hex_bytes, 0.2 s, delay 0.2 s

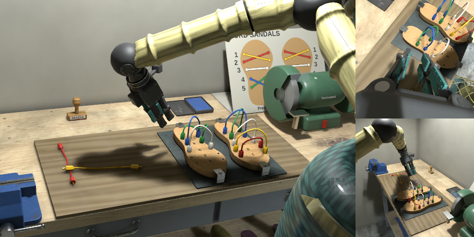R 6 663 1305, 42 84 34, 62 0 -78, 27. Camera 1652, 4 46 89, 100 -8 0

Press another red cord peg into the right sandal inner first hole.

6C568D71C9788F263CAE7
